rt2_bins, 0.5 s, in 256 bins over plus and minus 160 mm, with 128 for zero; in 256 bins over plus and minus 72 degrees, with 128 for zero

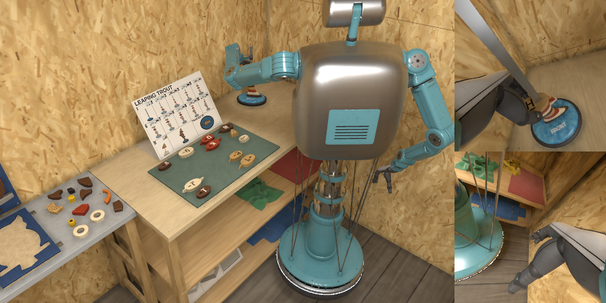R 100 -281 638, -28 3 -96, 91 34 -25, 96, tips 15 -12 123, 21 106 124, 4 106 125. L 597 384 1008, -4 -23 -97, -99 17 0, 37, tips 15 -22 125, 21 -73 126, 4 -74 125. Base. Camera -1324 355 1950, 79 7 -61, 5 -100 -5

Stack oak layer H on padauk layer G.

0 128 128 128 128 128 128 0 128 128 128 128 128 128 128 128 128 130 141 140 128 128 128 122 128 138 128 128 120 128 128 120 128 128 128 128
